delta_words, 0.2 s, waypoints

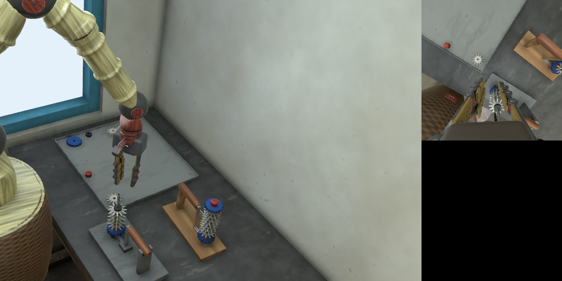R -77 1106 1157, 0 100 -1, 95 0 -30, 34. Base. Camera 1295, 11 62 78, 99 -17 0

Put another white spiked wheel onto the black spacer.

R left 13 down 14 away 52 tipaway 1 ccw 6 open 30 B500500500
